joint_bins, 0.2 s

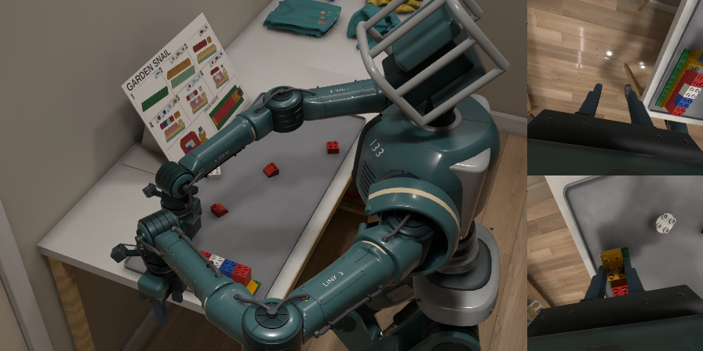R joints 83 -13 -95 45 -93 83 -110, 512 105 68, -1 0 -100, -19 -98 0, 30. L joints 95 61 -98 101 92 -87 29, 459 316 141, 1 1 -100, -19 -98 -1, 46. Torso joints 356. Base. Camera 73 1073 1188, 19 -73 -65, -97 -25 -1

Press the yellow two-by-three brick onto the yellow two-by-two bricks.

132 132 130 137 130 131 132 63 129 129 128 130 128 128 129 106 128 128 128 128
